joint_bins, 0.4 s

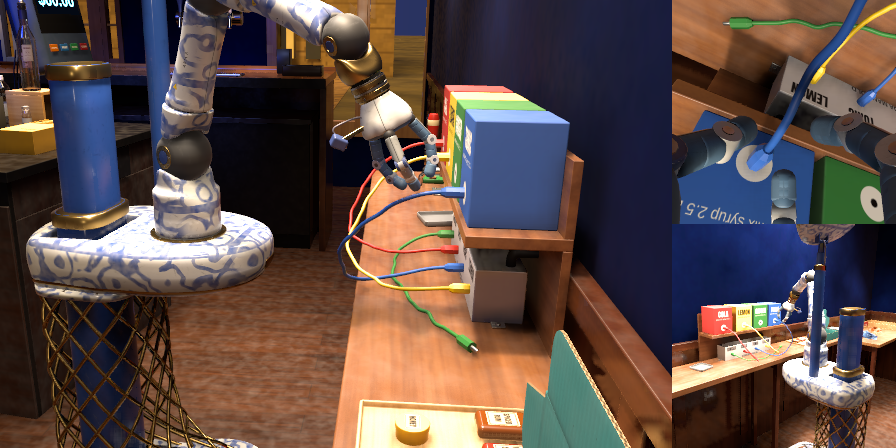R joints 28 13 0 98 23 49 -133, 548 -179 263, 46 9 -88, -6 100 7, 41, tips 0 -29 147, 25 14 147, -24 14 147. Torso joints 546. Base. Camera 623 -1240 503, -18 94 -29, 98 20 1

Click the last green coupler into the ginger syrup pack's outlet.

141 163 119 128 144 94 137 74 128 128 128 128 128 128 128 128 128 128 128 128 128
